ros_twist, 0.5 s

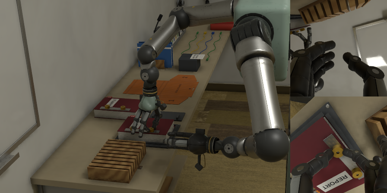R 493 -25 74, 3 5 -100, 52 85 6, 15, tips 0 -19 144, 23 78 145, 0 14 145, -23 78 145. L 356 200 138, 98 -18 -7, 19 91 37, 15, tips 0 18 144, 23 -15 146, 0 -15 146, -23 -15 146. Base. Camera -30 1720 956, 27 -89 -38, -96 -27 -6

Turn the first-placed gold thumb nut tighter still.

right_twist: {linear: {x: 0.000, y: 0.000, z: 0.001}, angular: {x: 0.00, y: 0.00, z: 0.09}}
right_gripper: {position: 0.019}
right_thumb: {thumb_x: 0.000, thumb_y: -0.043, thumb_z: 0.016}
right_index: {index_x: 0.000, index_y: 0.000, index_z: 0.000}
right_middle: {middle_x: 0.000, middle_y: 0.063, middle_z: 0.033}
right_ring: {ring_x: 0.000, ring_y: 0.003, ring_z: -0.001}
left_twist: {linear: {x: 0.000, y: 0.000, z: 0.000}, angular: {x: 0.00, y: 0.00, z: 0.00}}
left_gripper: {position: 0.015}
left_thumb: {thumb_x: 0.000, thumb_y: 0.000, thumb_z: 0.000}
left_index: {index_x: 0.000, index_y: 0.000, index_z: 0.000}
left_middle: {middle_x: 0.000, middle_y: 0.000, middle_z: 0.000}
left_ring: {ring_x: 0.000, ring_y: 0.000, ring_z: 0.000}
cmd_vel: {linear: {x: 0.000, y: 0.000}, angular: {z: 0.000}}
